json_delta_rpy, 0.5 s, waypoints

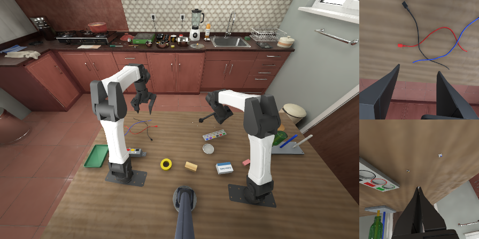R 456 -190 28, 22 -55 -81, 94 35 1, 3. L 398 296 121, -1 0 -100, 0 100 0, 75. Camera -83 11 643, 65 9 -75, 14 -99 0

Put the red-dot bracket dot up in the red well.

{"right": {"position": {"x": -37.7, "y": 4.9, "z": 16.5}, "rotation": {"roll": 19.4, "pitch": 7.8, "yaw": 1.1}, "grip": 0.00}}
